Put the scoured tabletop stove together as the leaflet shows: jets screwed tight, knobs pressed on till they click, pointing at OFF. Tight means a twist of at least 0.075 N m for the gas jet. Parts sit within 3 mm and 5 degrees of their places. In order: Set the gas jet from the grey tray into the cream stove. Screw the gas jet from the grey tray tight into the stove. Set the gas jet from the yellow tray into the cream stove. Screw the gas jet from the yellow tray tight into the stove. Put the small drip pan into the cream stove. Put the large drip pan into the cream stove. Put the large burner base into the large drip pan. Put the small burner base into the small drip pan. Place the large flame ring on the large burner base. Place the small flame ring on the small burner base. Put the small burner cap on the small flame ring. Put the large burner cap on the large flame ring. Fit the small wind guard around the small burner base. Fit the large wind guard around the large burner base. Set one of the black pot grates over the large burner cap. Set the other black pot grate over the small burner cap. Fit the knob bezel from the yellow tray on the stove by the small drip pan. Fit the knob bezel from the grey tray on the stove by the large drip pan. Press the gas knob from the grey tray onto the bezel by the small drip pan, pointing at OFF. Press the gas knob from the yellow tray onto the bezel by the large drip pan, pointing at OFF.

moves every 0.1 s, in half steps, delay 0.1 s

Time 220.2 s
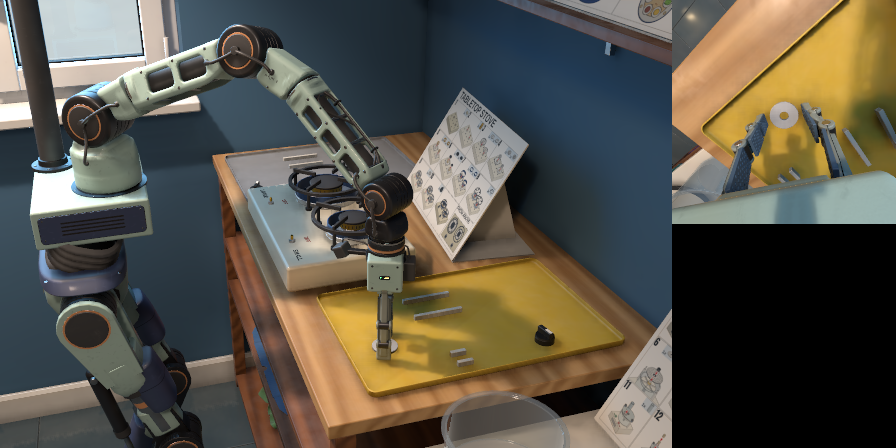C525 R519695548500600500510500599061e461575592

R500500500500500500460
R499502498498500501460
R500502500500500500490
R499502498500500500490
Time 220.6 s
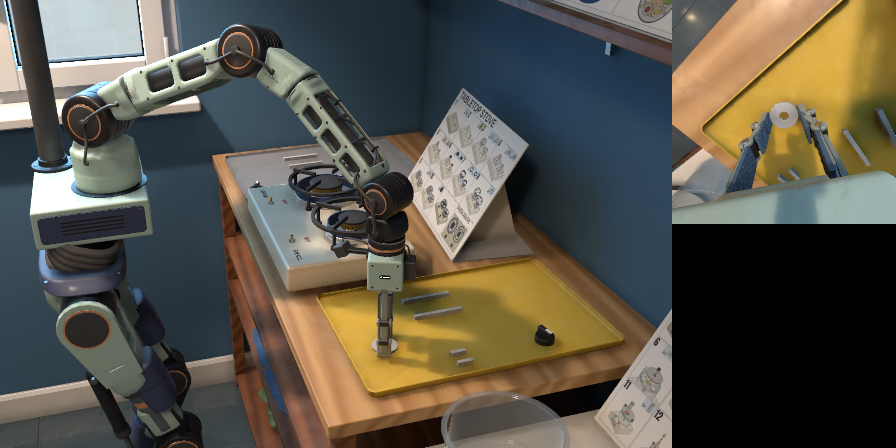C525 R519695549500600500510500599046e461575592

R499502498500500500490
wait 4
R493480508
R485460520
R471450547
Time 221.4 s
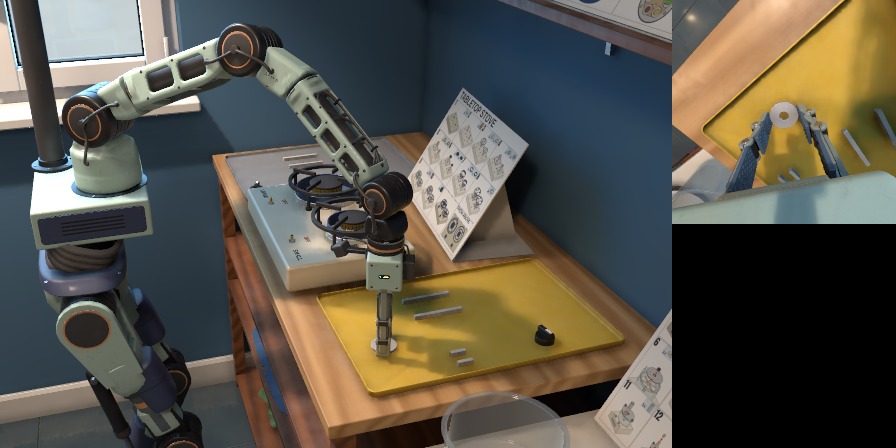C525 R518694549500600500510500599046e460574593

R456456569e473430555
R447462581
R446464582
R446464580
